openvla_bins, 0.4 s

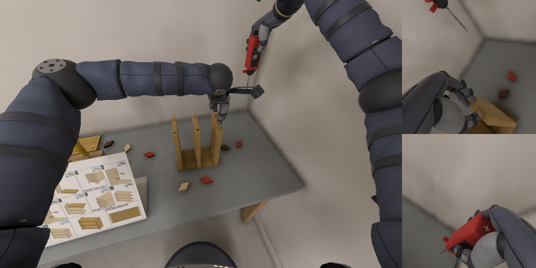R 198 -291 526, 0 68 73, -25 -71 66, 34, tips 25 29 122, 23 79 125, 4 78 125, -12 65 120, -27 73 109. L 78 -60 555, -2 72 70, -26 67 -70, 16, tips 15 -31 124, 24 -62 125, 6 -62 125, -10 -41 66, -21 -39 60. Base. Head 0 47. Camera 670, 0 -68 -73

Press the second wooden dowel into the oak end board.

128 128 128 128 128 128 51 128 128 128 128 128 128 128 128 128 128 128 128 128 128 128 130 129 139 117 127 129 42 128 128 128 128 128 128 128 128 128 128 128 128 128 128 128 128 128 128 128 128
